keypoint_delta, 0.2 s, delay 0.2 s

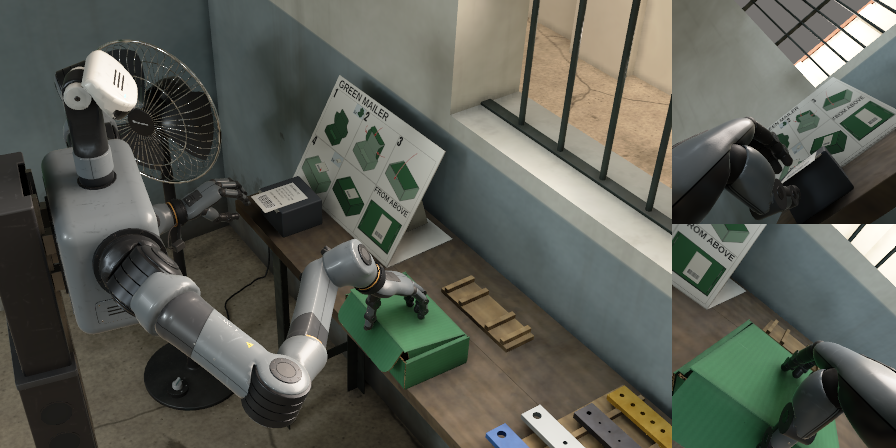R 98 1318 1429, 1 100 1, 87 -1 50, 92, tips 17 -6 124, 29 101 125, 6 104 124, -17 97 121. L -240 1328 1807, 69 60 41, -51 80 -31, 25, tips 17 -26 123, 25 -67 125, 6 -68 124, -14 -68 121. Base. Camera 1414, -1 61 80, 100 1 0

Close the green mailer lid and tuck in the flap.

R502500501499495500479506488t500506499i499492500m500489501r501493500 L500500500503496501498504498t499501501i500500500m500500500r500500500
